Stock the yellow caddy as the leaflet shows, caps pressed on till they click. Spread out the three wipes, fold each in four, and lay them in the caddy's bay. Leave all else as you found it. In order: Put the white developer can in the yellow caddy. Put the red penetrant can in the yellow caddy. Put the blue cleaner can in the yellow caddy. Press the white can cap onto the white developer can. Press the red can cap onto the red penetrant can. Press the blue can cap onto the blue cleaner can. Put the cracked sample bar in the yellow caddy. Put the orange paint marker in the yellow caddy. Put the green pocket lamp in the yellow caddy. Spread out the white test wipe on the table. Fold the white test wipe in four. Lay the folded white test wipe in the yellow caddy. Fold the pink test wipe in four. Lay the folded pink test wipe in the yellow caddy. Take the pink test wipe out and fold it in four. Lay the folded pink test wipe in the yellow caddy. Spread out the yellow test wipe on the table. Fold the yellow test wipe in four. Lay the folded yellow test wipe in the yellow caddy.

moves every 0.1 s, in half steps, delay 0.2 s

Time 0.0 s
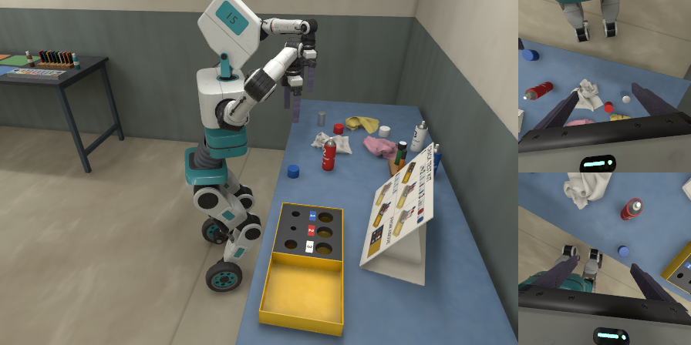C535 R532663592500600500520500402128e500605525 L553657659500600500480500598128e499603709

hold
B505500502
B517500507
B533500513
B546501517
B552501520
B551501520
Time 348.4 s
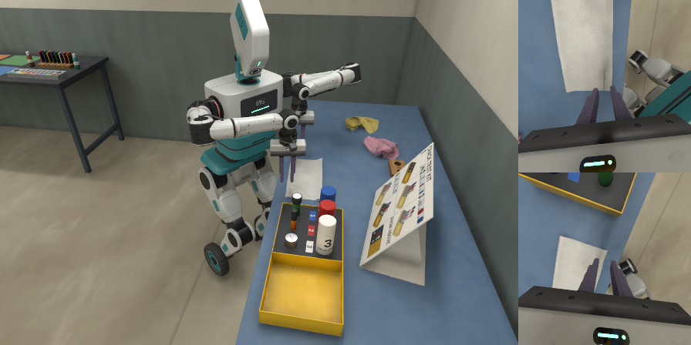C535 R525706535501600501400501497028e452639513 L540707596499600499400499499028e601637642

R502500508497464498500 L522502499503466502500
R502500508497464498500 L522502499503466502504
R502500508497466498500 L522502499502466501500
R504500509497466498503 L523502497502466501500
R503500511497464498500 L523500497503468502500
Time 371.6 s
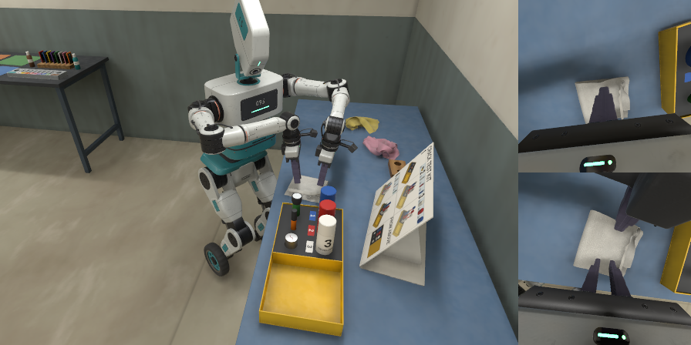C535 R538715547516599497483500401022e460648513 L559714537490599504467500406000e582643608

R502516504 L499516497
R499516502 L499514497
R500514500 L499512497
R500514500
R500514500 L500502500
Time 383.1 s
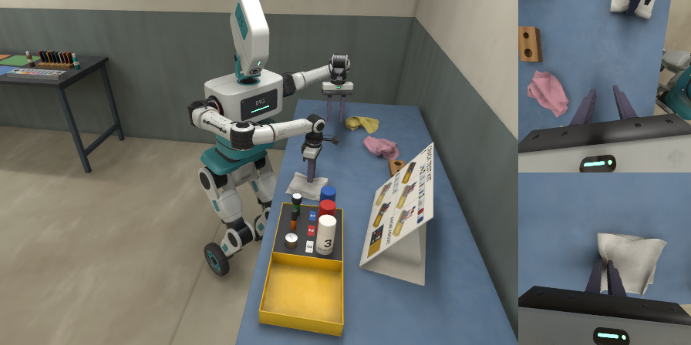C535 R553723558500600500463500407011e485652526 L584685620500599486400500500042e600647696

hold
R498502499
R498498496
R497492494
R497484494
R497480494
R496480491
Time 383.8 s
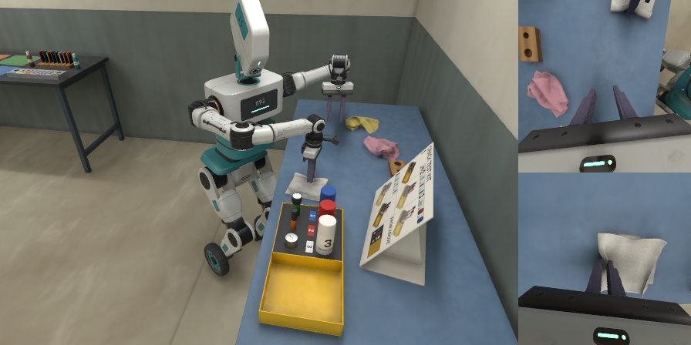C535 R552722557500600500463500407011e484651525 L584685620500599486400500500042e600647696

R495476488
R495472485
R494468483e490478497
R492466479
R490464478
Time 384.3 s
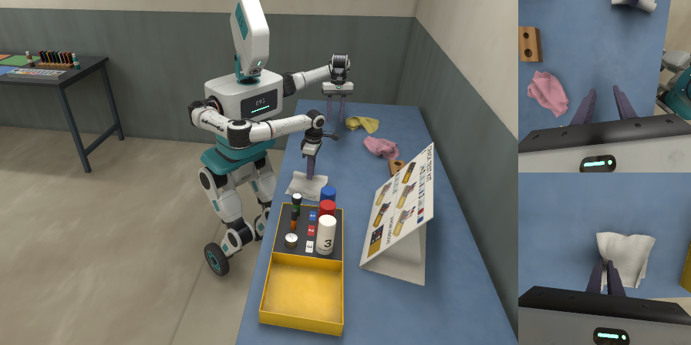C535 R551715554500600500463500407011e481647524 L584685620500599486400500500042e600647696

R491464481
R492464479
R493462477
R491462476
R490462478
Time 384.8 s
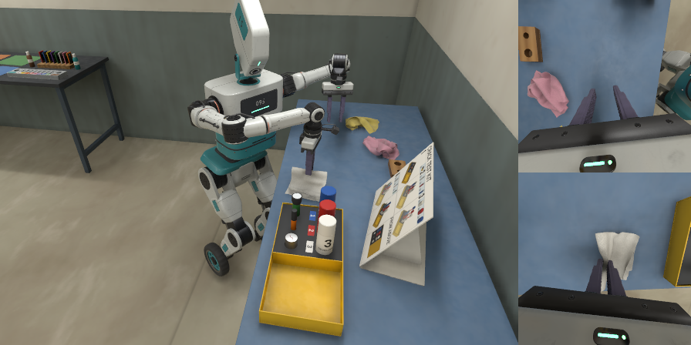C535 R548705548500600500463500407011e477642522 L584685620500599486400500500042e600647696

R492464479
R491464481
R491462483500504500500
R492460486500506500500
R492458490499508502500
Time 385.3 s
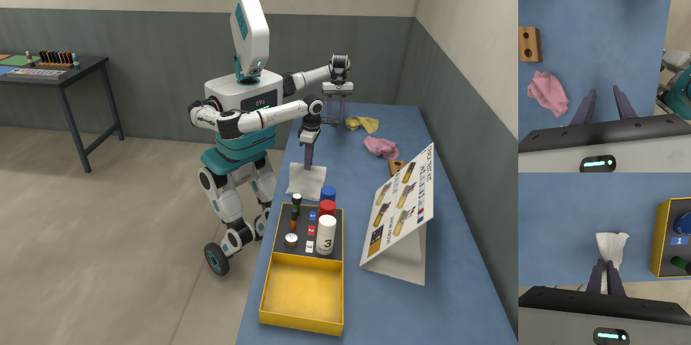C535 R546695542500600500462500407011e474638522 L584685620500599486400500500042e600647696

R490456494499508502500
R491456495500510500500
R491458495500510500500
R492462498500508500500
R492468498500508500500
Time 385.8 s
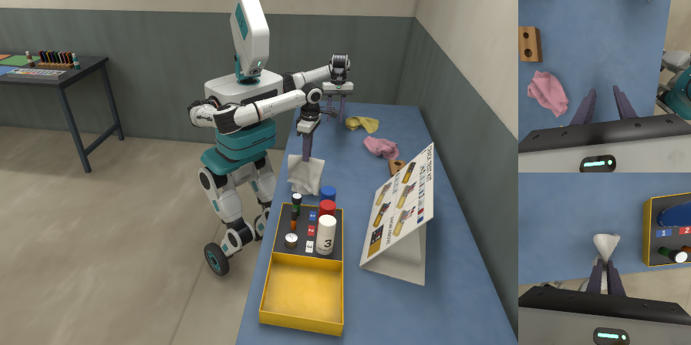C535 R543683540500600500455500411011e472632523 L584685620500599486400500500042e600647696

R495478497500506500500e493480505
R497486498e494480506
Re497486505
R500498500
hold
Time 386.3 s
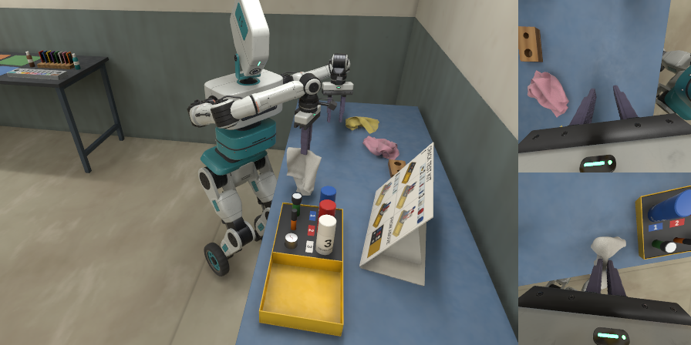C535 R542676539500600500451500413011e471627524 L584685620500599486400500500042e600647696

hold
hold
hold
hold
hold
